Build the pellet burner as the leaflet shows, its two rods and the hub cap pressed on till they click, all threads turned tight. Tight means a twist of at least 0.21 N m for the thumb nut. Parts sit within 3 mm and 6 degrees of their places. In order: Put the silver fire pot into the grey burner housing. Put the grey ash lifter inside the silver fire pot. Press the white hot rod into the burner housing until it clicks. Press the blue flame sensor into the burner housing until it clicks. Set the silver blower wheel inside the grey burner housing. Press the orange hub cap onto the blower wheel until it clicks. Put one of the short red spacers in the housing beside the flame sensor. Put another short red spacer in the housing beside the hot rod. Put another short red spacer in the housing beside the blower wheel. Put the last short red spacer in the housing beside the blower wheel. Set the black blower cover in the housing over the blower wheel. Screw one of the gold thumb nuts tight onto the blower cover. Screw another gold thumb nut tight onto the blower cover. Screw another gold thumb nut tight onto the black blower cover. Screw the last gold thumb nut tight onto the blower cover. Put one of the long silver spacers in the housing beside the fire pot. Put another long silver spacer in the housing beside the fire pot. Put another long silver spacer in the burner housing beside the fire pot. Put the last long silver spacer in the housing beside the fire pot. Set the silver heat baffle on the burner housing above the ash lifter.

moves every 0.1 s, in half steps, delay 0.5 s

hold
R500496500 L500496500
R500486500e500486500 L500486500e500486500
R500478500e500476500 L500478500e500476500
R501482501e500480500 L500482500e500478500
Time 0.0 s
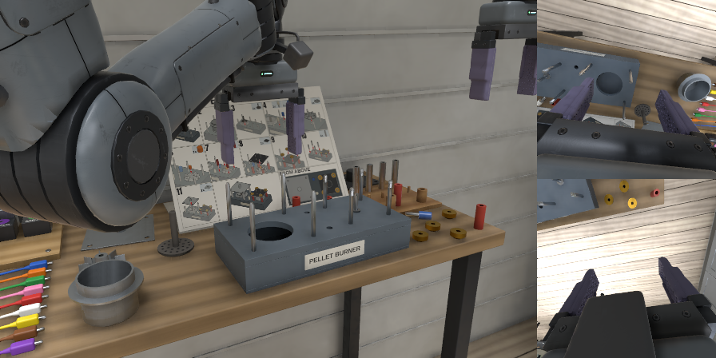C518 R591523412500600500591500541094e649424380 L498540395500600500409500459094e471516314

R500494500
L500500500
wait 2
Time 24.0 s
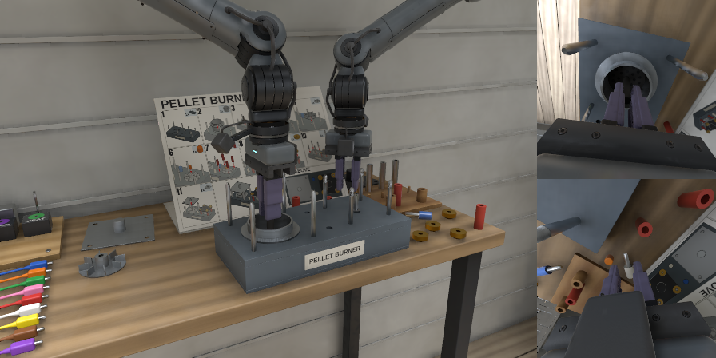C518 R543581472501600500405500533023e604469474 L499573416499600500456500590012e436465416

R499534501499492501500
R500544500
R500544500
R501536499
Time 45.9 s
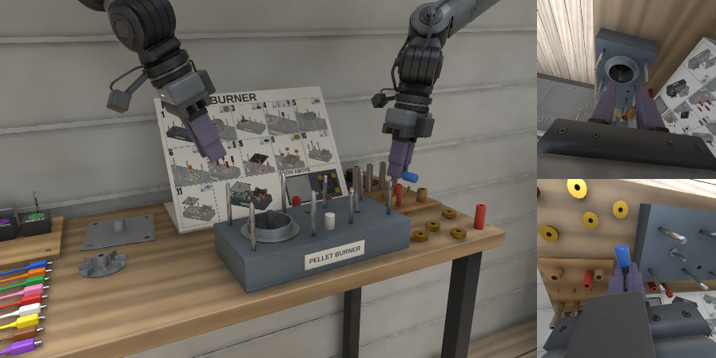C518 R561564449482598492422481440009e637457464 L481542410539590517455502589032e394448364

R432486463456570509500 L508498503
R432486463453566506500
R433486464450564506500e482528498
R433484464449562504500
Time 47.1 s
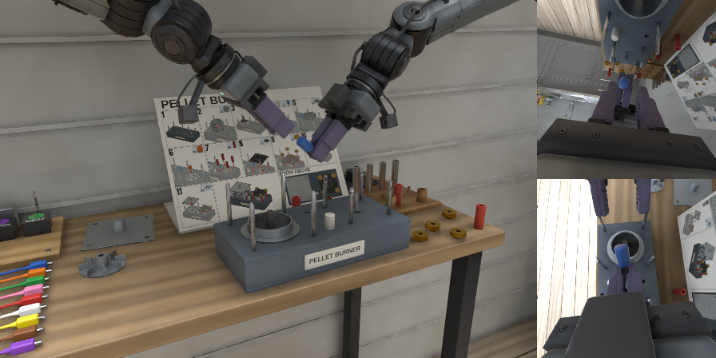C518 R517548425438573471453494588009e630472462 L506535419564571529459500591032e397457369

L528530512
L532532514
L525528512500500500477
L514518506
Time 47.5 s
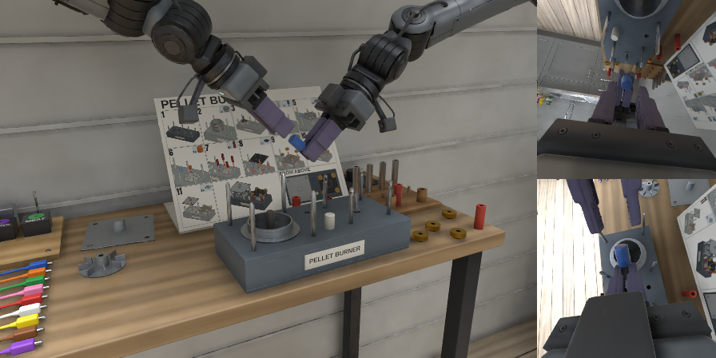C518 R515548424436571471459500591009e629473461 L506535420564571529459500591032e397457369

hold
hold
hold
hold
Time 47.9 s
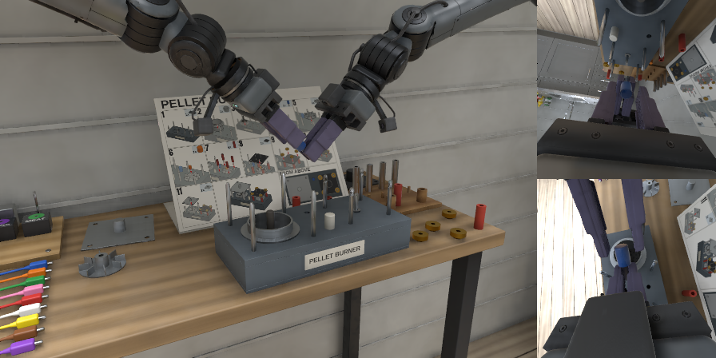C518 R515548424436571471459500591009e629473461 L511541422564571529459500591032e400462374

R500500500500500500516
hold
hold
hold
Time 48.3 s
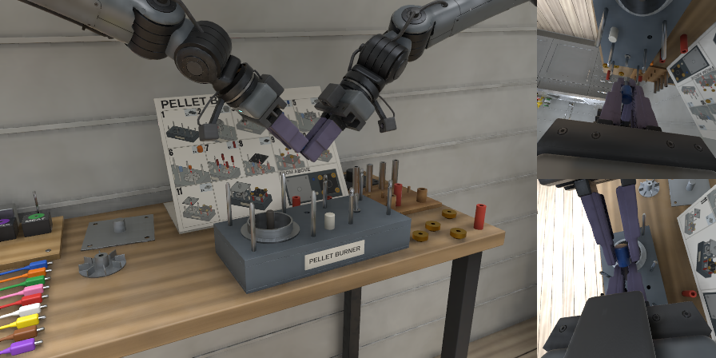C518 R515548424436571471459500591009e629473461 L512542422564571529459500591019e402464376

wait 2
R503498500
R514484506
R531470515 L501500501499500501500
R557470529503500492500 L504506507495500510500
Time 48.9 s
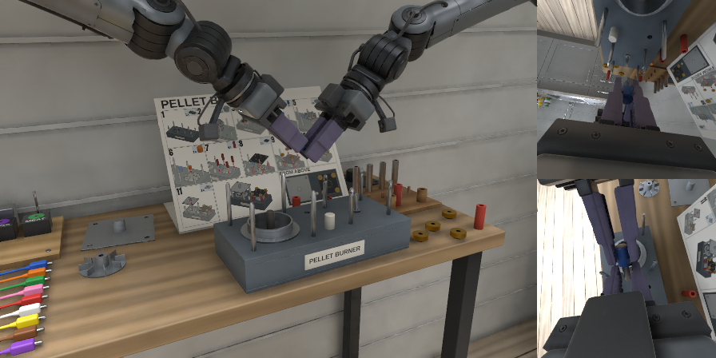C518 R515548424436571471459500591024e629473461 L512542422564571529459500591017e402464376

R580476538506502483500 L507514513492500518500
R592492545508504476500 L508520520485498528500e540490589
R596510547509504469500 L509526521481498538500e563484619
R599518550511504468500 L509528527480498543500e584484630
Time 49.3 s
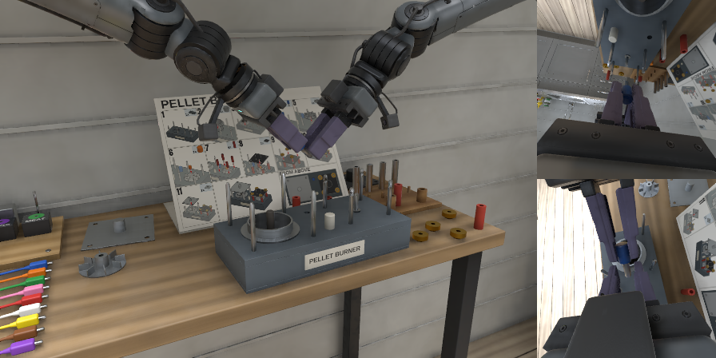C518 R517545425435571471459500591025e631472461 L512542422564571529459500591017e402464376

R599520550511504468500 L509530527480496543500e602486623
R600518548512504466500 L509532527480496543500e616488611
R599516550512504466500 L506538527480496543500e623494593
R599516550512506466500 L506554524480496540500e628508572
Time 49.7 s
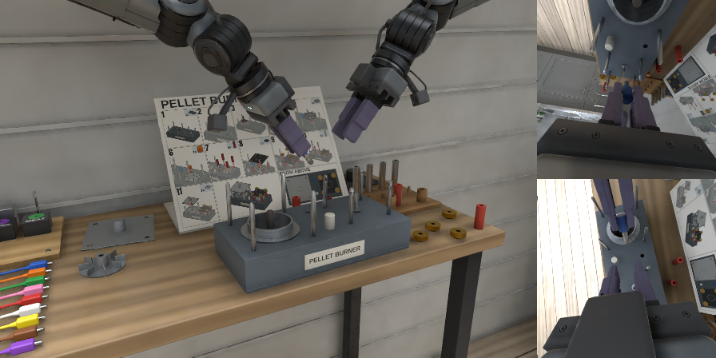C518 R532541432443579475461501592025e642460459 L514545425554581524458501591017e407464387

R599516550514506468500 L508566520483496535500
R596516547514504468500 L504558510491498522500
R591512544512504469500 L500544503495500510500
R568510535511504476500 L497524500500500503500
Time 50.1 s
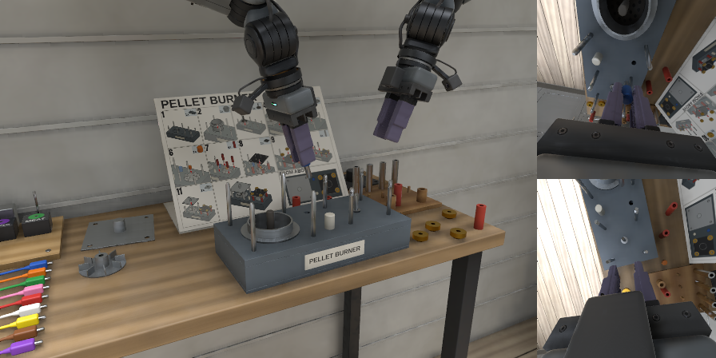C518 R557546444467593485464502593025e648452456 L515553432521597510456500590017e428461413

R549508525508502485500 L500508500
R525504512503502492500
hold
hold
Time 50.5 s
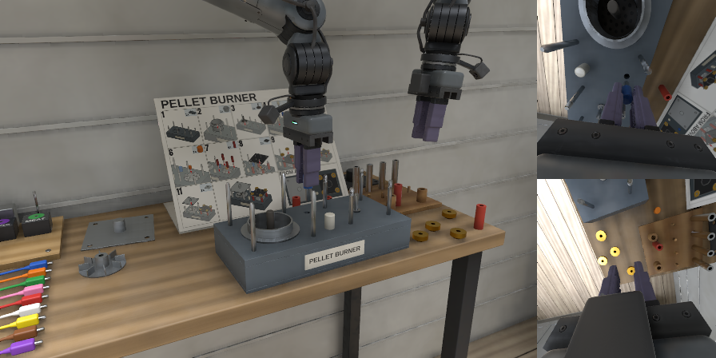C518 R579549454490599495469501595025e652448453 L517565435500600500454499589017e450464423

R500500500
hold
L500504500
L499508499500500497500
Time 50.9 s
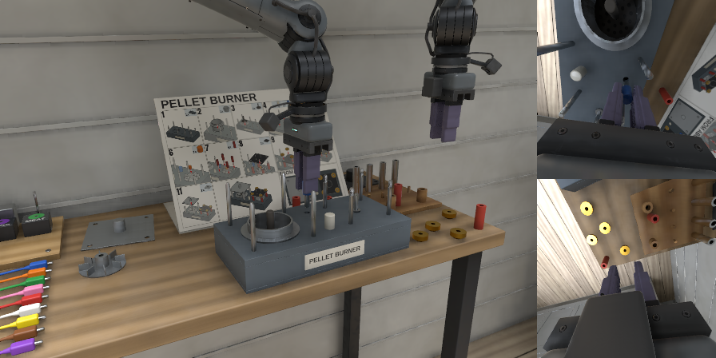C518 R588550459500600500471500596025e654447452 L517567435499600501454499589017e452466423

L499510499
L499510499
L500512500
L500512500
L500508500
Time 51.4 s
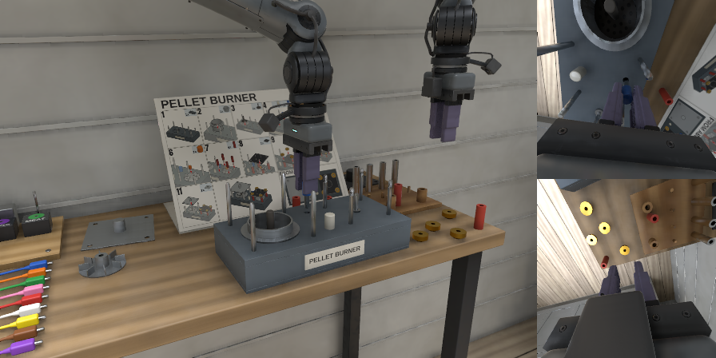C518 R588550459500600500471500596025e653447452 L517568435500600501454499589017e452466423

hold
hold
hold
L500514500
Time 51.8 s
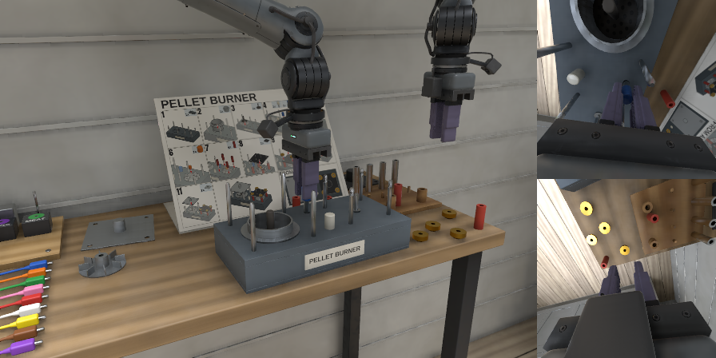C518 R588550459500600500471500596025e653447452 L516571435501600501453500589017e451468422

L500528500
L500528500
L500522500
L500520500
L499520499
